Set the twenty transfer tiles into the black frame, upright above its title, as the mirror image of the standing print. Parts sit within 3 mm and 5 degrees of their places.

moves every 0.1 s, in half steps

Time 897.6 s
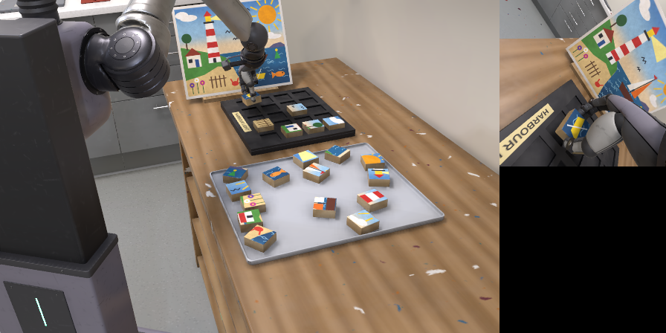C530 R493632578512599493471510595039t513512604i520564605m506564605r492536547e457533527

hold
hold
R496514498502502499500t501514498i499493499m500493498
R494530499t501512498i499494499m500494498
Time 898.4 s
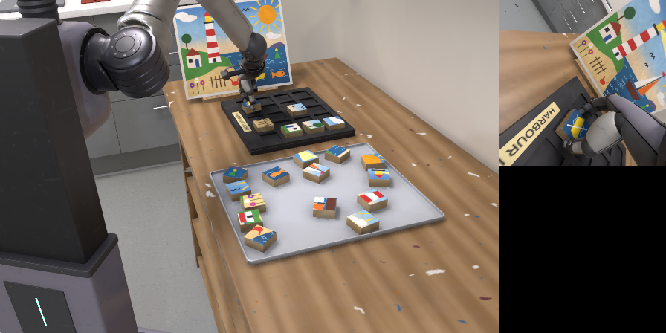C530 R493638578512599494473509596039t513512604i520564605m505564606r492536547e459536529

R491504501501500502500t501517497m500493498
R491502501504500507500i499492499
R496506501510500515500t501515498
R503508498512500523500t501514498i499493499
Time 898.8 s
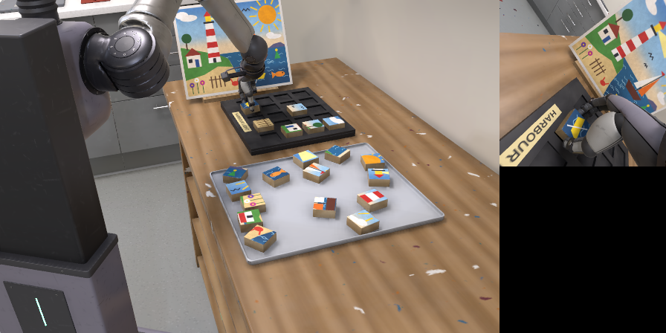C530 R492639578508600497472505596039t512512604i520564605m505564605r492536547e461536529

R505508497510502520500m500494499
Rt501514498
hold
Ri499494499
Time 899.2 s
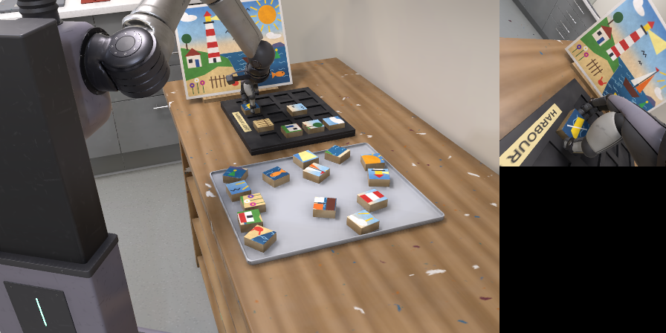C530 R492640578501600500473500596039t512512604i520564605m506564606r492536547e466538528

hold
Rt501513498m499495499
hold
Rt501510499i500496499m500496499
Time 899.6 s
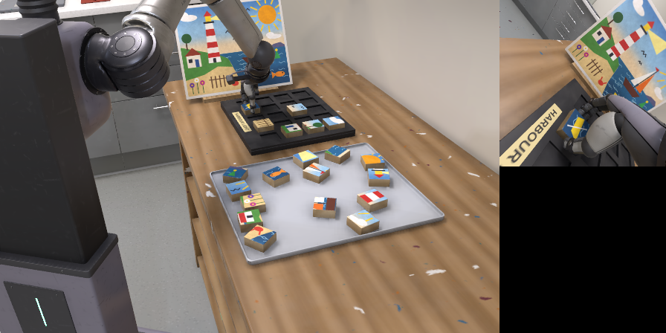C530 R492640578500600500473500596039t512512604i520564605m505564606r492536547e466538528

R499498498t500503500i500499500m500499500
R499498496t500499500i500501500m501501500
R499494496t500498500i500502500m500502500
R499488496t500497500i500503500m500503500
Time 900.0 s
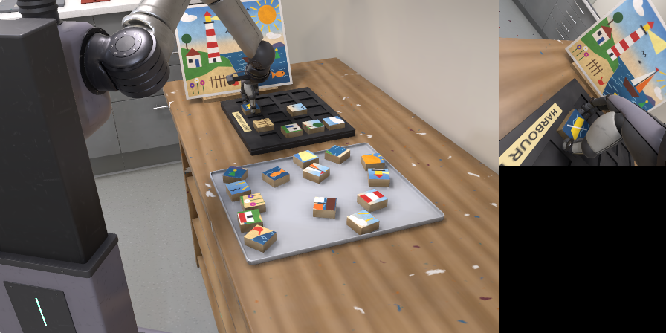C530 R493640578500600500473500596043t512510605i520566605m506566606r492536547e466538528

R499474498t500496500i500504500m500504500
R499460496t500497500i500505500m500505500r500499504
R504450483500504500500t500499500r500498505
R512450464500510500500r500498506
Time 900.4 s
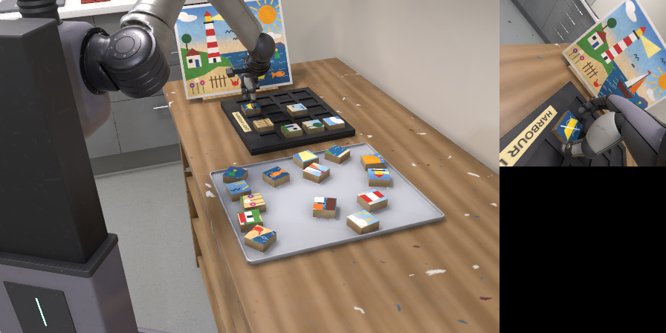C530 R493634577501600500474500597051t512507605i520571605m506571606r492534551e465534526

R527456428500520500500r500499504
R541466395500530500500r500500503
R551478366500538500500r500500502
R558488350500542500500
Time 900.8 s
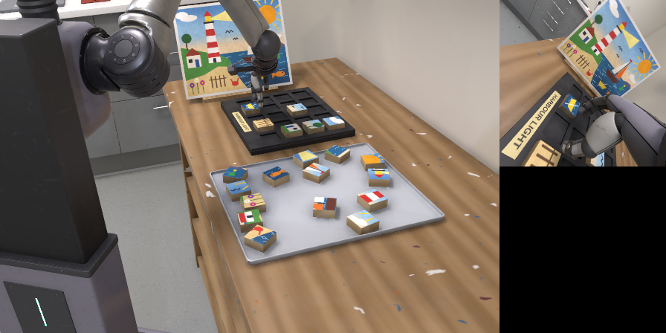C530 R499629563501600501487499599051t512507605i520571605m506571606r492534555e466525520

R561494344500544500500
R560498342500546500500
R560498342498546501500
R560500342498546501500
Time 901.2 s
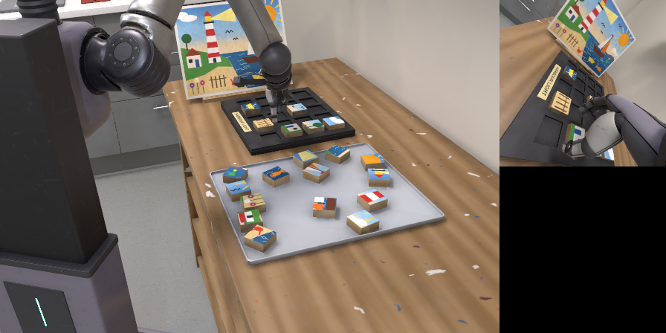C530 R511628535500600501516499599051t512507605i520571605m506572606r492534555e473520511

R560500342498546501500
R561500341500546500500
R561500341500546500500
R561500341498546501500
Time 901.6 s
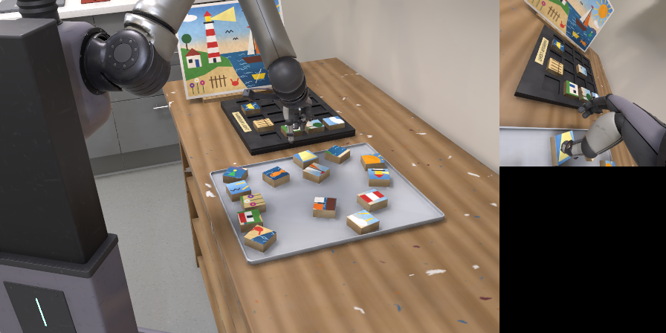C530 R521628509500600501541499591051t512507605i520571605m506572606r492534555e482520503

R561500344497546499500
R561498344497546499500
R561498344499546498500
R561500341500546500500
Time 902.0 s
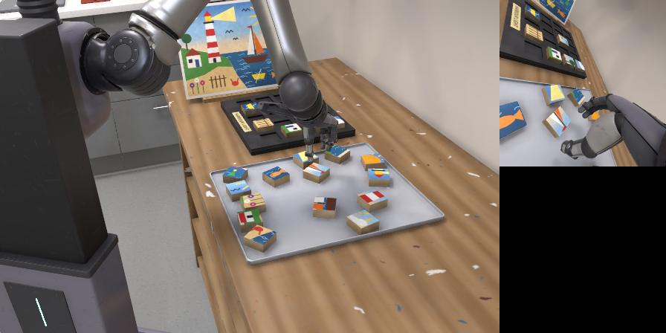C530 R530628487500600501560499580051t512507605i520571605m506572606r492534555e491522495

R561502341500546500500
R561504341498546501500
R558510348497546499500
R553516358497542499500
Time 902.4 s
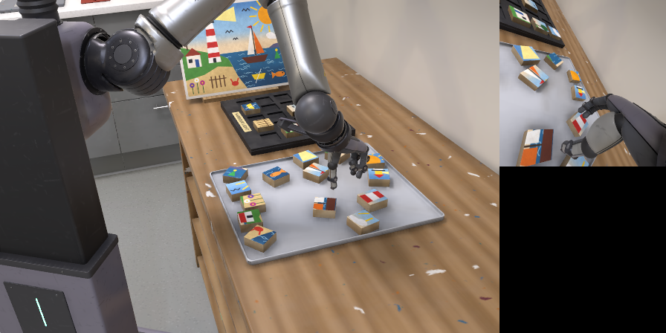C530 R541630458500600501580500559051t512507605i520571605m506572606r492534555e501528485

R543524386499534498500
R530526418500524500500
R518520455
hold
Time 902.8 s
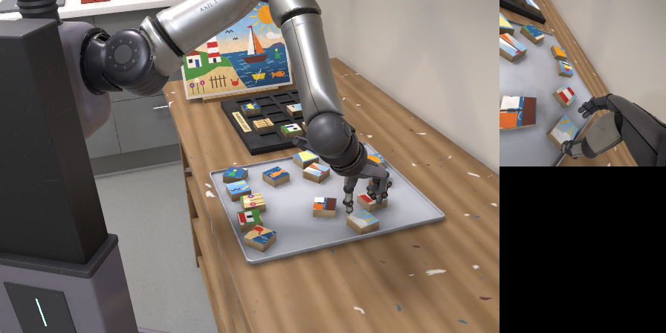C530 R547633445500600501587500548051t512507605i520571605m506572606r492534555e507535477

hold
R498500501499502498500
hold
hold
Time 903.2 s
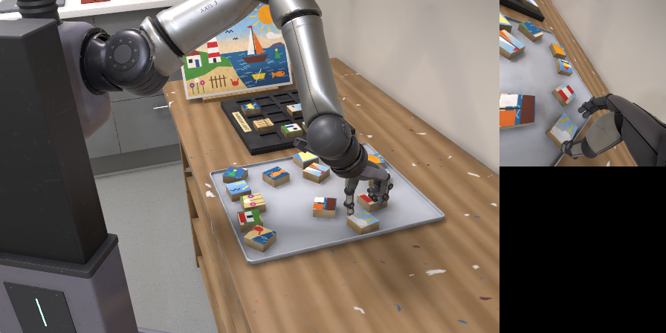C530 R547634445500600500588500548051t512507605i520571605m506572606r492534555e507536476

hold
R497516502
R497532502
R497542502
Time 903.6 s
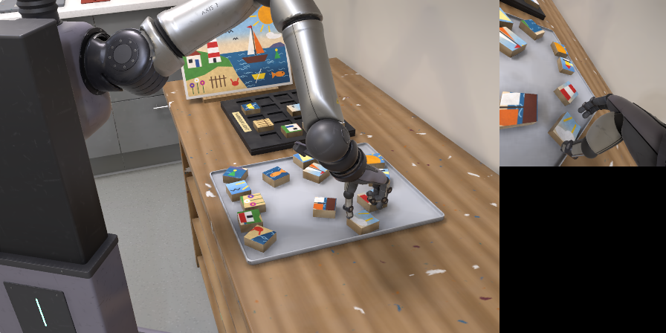C530 R547637445500600501588500548051t512507605i520571605m506572606r492534555e508537476

R498538501
R498528501
R498518501
R498510501
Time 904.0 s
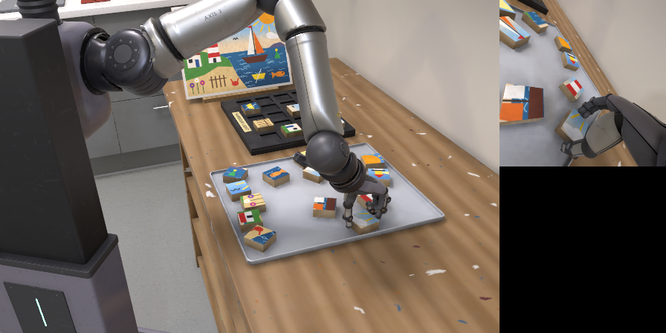C530 R547642445500600501588500548051t512507605i520571605m506572606r492534555e509540473

hold
hold
hold
hold
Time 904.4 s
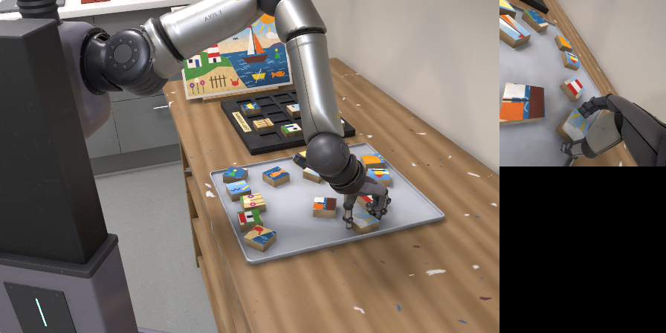C530 R547642445500600500588500548051t512507605i520571605m506572606r492534555e510540473

hold
hold
R499498503
hold
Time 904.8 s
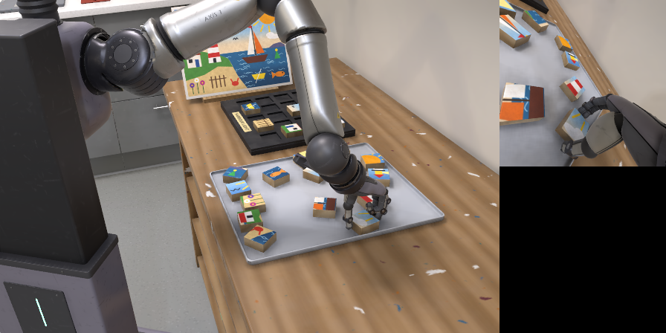C530 R547642445500600500588500548051t512507605i520571605m506572606r492534555e510540473

hold
R498500501t500505500i500495500m500495499
R498502501498500501500
Ri500495500m500495500
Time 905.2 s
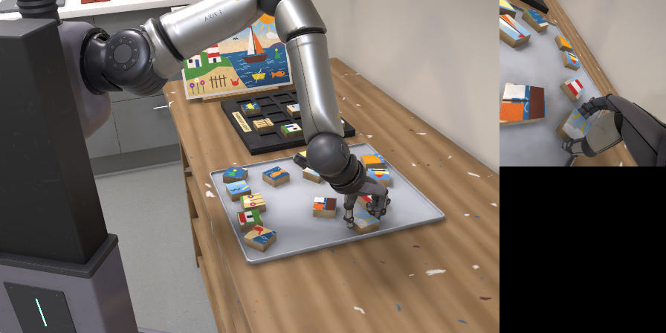C530 R547642445500600500588500548043t512511605i520567605m505567605r492534555e510541473

Rt500504500i500496500m500496500
R498494501t501508499
R498488501t502525494i499489498m499489497r500500498
R498472501t504539487i498481496m499482494
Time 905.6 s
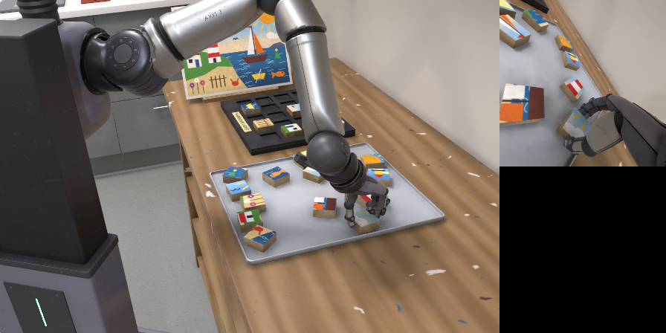C530 R547642445500600500588500548039t513514604i520565605m505566605r492534554e509540474

R498456504t503536488r500500497e484472513
R495444518t503532490
R490438540500502500500t502526493i499485497m500486496r500500498
R484444577497504499500t501520495i499489498m500490497r500500498
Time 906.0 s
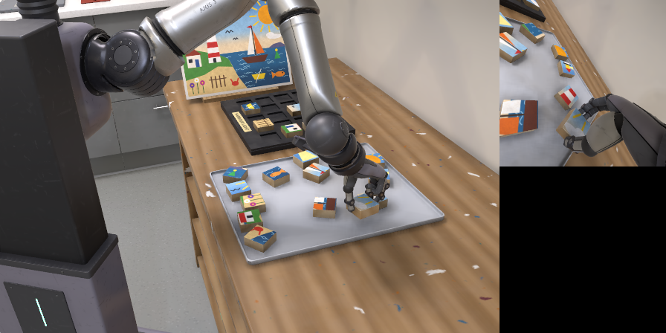C530 R546633448500600500588500547038t512514605i520565605m505565605r492534552e506535477

R476456613t501515497i500492499m500492498r500500498
R471470643496506501500t500511498i500494499m500494499r500500498
R468484659497506502500t500508499i500495499m500496499r500500498
R465492666497506502500t500507499i500496499r500501498
